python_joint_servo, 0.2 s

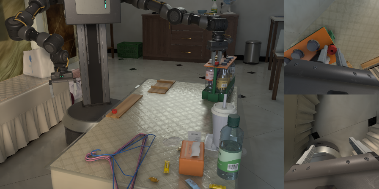R joints 59 31 -88 88 -74 -25 143, 474 -231 101, 0 0 -100, 0 -100 0, 110. L joints 58 35 19 25 -48 -89 12, 598 622 241, 0 0 -100, 6 -100 0, 27. Torso joints 595. Base. Camera 1910 -208 584, -90 27 -34, 29 96 -1
right.servo_j([1.038, 0.541, -1.529, 1.531, -1.298, -0.439, 2.489])
right.gripper.move(0.110)
left.servo_j([1.017, 0.615, 0.323, 0.428, -0.840, -1.550, 0.214])
left.gripper.move(0.027)
torso.move(0.595)
base.move(0.000, 0.000, 0.000)

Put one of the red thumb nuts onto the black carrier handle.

right.servo_j([1.038, 0.541, -1.529, 1.529, -1.298, -0.438, 2.488])
left.servo_j([1.071, 0.641, 0.230, 0.331, -0.880, -1.471, -0.205])
left.gripper.move(0.021)
